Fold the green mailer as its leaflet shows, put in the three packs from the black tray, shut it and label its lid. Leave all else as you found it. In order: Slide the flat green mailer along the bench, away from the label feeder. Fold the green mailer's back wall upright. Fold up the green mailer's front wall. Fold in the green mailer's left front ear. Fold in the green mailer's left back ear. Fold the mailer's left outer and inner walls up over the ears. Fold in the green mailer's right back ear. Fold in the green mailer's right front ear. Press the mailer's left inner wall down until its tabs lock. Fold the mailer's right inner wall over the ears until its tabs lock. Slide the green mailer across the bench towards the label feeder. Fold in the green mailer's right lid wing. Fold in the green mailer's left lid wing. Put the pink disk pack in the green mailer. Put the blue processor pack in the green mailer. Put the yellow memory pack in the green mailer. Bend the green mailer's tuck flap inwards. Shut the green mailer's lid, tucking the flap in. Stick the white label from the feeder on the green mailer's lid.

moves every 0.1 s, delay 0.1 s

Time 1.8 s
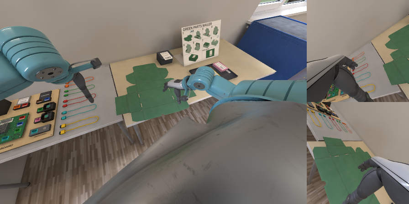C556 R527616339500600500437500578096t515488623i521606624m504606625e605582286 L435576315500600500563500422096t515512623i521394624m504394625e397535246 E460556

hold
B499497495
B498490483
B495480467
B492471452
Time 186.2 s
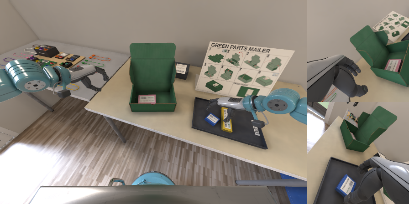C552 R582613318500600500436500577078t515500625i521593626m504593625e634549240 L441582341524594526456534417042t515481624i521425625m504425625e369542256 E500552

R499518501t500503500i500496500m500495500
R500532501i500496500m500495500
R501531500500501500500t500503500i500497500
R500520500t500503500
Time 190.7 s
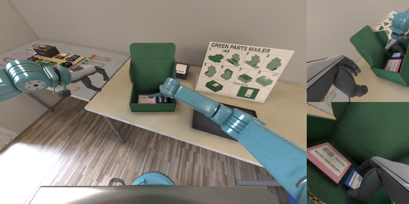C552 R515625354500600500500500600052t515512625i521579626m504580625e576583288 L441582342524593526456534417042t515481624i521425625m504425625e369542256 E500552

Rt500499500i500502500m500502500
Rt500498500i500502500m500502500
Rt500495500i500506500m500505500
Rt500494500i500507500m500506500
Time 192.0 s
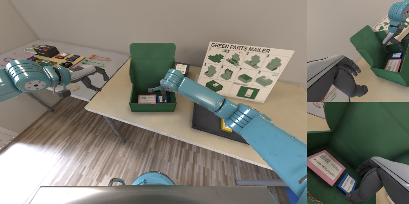C552 R516608350500600500498500600067t515506625i521588626m504587625e581576291 L441582342524593526456534417042t515481624i521425625m504425625e369542256 E500552

R538483462499477500500i500499500
R554494470499473500500t500504500m501498500
R563498483499473500500t500501500m501500500e570481459
R565501488499474500500t500504500i500498500m500499500e564475455
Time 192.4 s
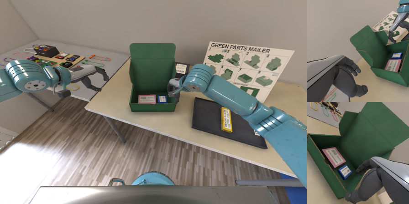C552 R533601337500600500466500594064t515507625i521587626m504587625e607572278 L441582342524593526456534417042t515481624i521425625m504425625e369542256 E500552

R564504488500475500500t500499500i501500500m500501500
R562507486500476500500i500501500
R561509485500478500500i500501500
R559511485499479500500
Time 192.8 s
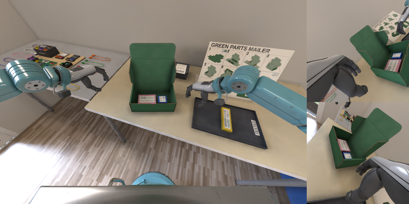C552 R560603331500600500435500576065t515507625i521587626m504587625e626561258 L441582342524593526456534417042t515481624i521425625m504425625e369542256 E500552

R558513484499479500500
R557514483500479500500
R556514484500480500500
R554513484500481500500
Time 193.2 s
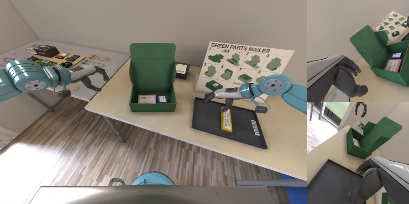C552 R585609324500600500415500553065t515507625i521587626m504587625e632554247 L441582342524593526456534417042t515481624i521425625m504425625e369542256 E500552

R549512485500483500500
R531507490500489499500
R511502496
hold
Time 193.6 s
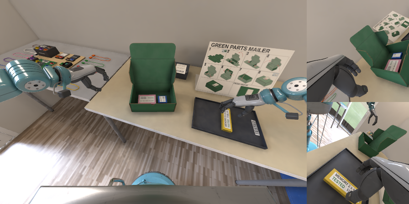C552 R601612319500600500407500536065t515507625i521587626m504587625e633552244 L441582342524593526456534417042t515481624i521425625m504425625e369542256 E500552

hold
R500518500t500502500i500499500m500497500
R500534499t500504500i500496500m500495500
R499533499m500495500
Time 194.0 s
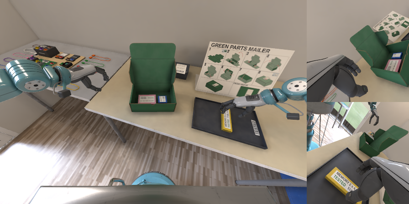C552 R602617319500600500407500536063t515508625i521587626m504586625e632555245 L441582342524593526456534417042t515481624i521425625m504425625e369542256 E500552

R500521500t500503500i500496500
R500510500t500502500i500499500
Rt500508500i500496500m500497500
Rt500501500i500499500m500499500
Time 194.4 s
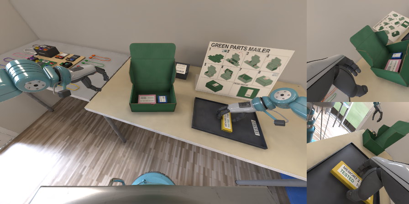C552 R602625319500600500407500536056t515512625i521583626m504582625e631558246 L441582342524593526456534417042t515481624i521425625m504425625e369542256 E500552

Rt500505499i500495499m500497499
Rt500501500i500498500m500498500
Rt500507500i500493500m500493500
Rt500504500i500495500m500490500
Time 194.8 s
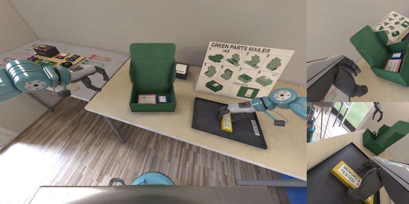C552 R602625319500600500407500536045t515517624i521577626m504577625e631558245 L441582342524593526456534417042t515481624i521425625m504425625e369542256 E500552

Rt500504500i500495500m500495500
Ri500498500m500501500
Rt500510498i500496499m500500499
Rt501516497i500492498m500497499
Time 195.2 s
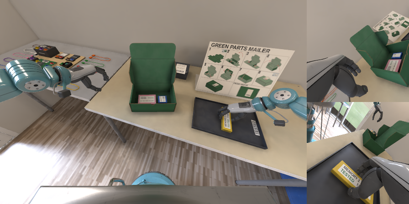C552 R602625319500600500407500536041t515519624i521574625m504575625e631558245 L441582342524593526456534417042t515481624i521425625m504425625e369542256 E500552

Rt501516497i500490498m500495499
Ri500489498m500493498
R500497500t501515497
R500483500
R500470500m500494499
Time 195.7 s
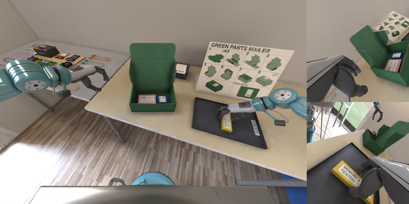C552 R602622319500600500407500536038t515520624i521574625m504574625e632556245 L441582341524594526456534417042t515481624i521425625m504425625e369542256 E500552

R500477500
R499491500
hold
R500500500
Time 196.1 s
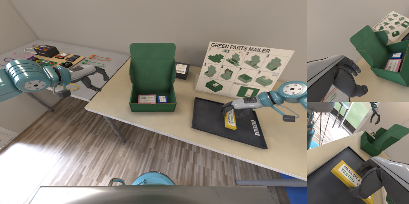C552 R601616318500600500407500536038t515520624i521574625m504574625e633554244 L441582341524594526456534417042t515481624i521425625m504425625e369542256 E500552

R496497502500501500500
R476486511500509500500
R454474521500518500500
R442471524500523500500e495503517
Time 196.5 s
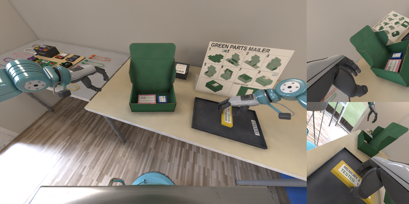C552 R592611323501600500412501548038t515520624i521574625m504574625e632554246 L441582342524594526456534417042t515481624i521425625m504425625e369542256 E500552

R438475523500524501500
R436482519500524501500
R434489516500524501500
R432493514500524500500
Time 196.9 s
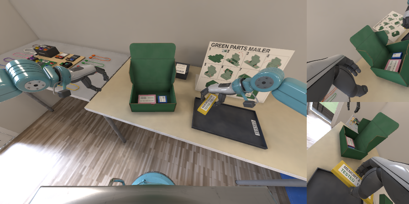C552 R565603332501600499433501575038t515520624i521574625m504574625e626560259 L441582341524594526456534417042t515481624i521425625m504425625e369542256 E500552

R431494512501524500500
R431496511501523501500
R432498509501523501500
R433500508500522500500
